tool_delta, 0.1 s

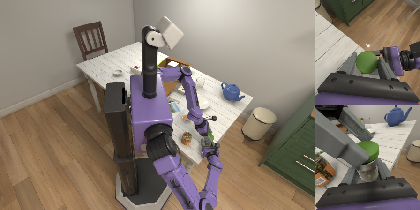R 370 941 621, 5 28 96, 100 -1 -5, 53. L 371 876 617, 59 79 -16, -25 0 -97, 62. Base. Camera 966, 3 70 71, 100 -4 0

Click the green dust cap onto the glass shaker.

R500500500500500500489 L493501510500500500488 B500500500
